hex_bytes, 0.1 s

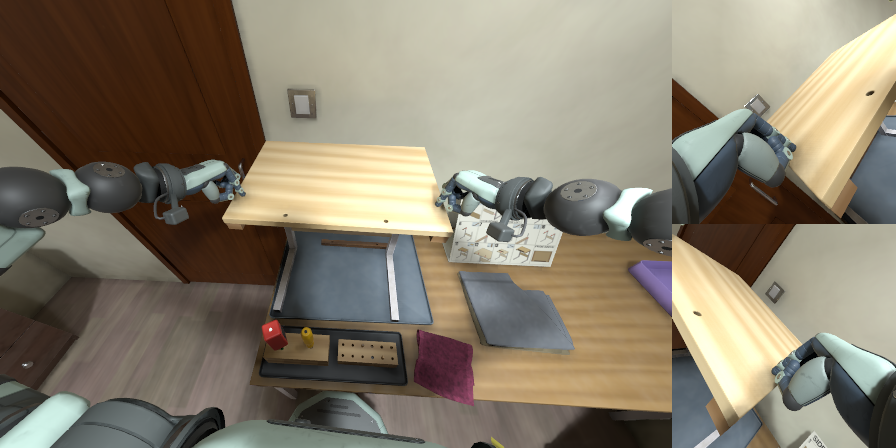R 215 310 338, -30 90 31, -29 -40 87, 0, tips 18 37 67, 15 42 105, 5 37 62, -8 34 56. L -206 311 372, 36 89 28, -40 42 -81, 0, tips 17 -37 68, 14 -42 105, 5 -37 62, -8 -34 55. Base. Head 6 48. Camera 823, 0 74 67, 100 0 0

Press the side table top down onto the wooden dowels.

8068287BB800800800FFF8008008007F97F48018008008008008008008017DC7BC800800800FFF800800800800800800800800800800800800800800800800800
